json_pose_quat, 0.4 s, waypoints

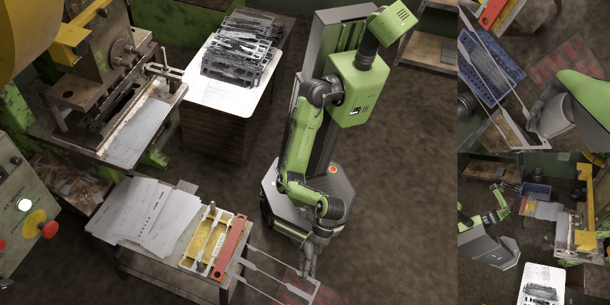R 611 -405 865, 83 -50 -24, -29 -1 -96, 0, tips 14 42 124, 19 54 125, 4 50 125, -12 45 119. Base. Camera 910 -744 1978, -58 17 -79, 27 96 1
{"arm": {"position": [0.611, -0.405, 0.865], "rotation": [0.261, -0.442, 0.652, -0.558], "gripper": 0.000, "thumb": [0.014, 0.042, 0.124], "index": [0.019, 0.054, 0.125], "middle": [0.004, 0.050, 0.125], "ring": [-0.012, 0.045, 0.119]}, "base": [0.000, 0.000, 0.000]}

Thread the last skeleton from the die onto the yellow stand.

{"arm": {"position": [0.603, -0.434, 0.851], "rotation": [0.223, -0.404, 0.690, -0.558], "thumb": [0.016, 0.069, 0.111], "index": [0.020, 0.035, 0.115], "middle": [0.005, 0.042, 0.120], "ring": [-0.011, 0.044, 0.119]}}
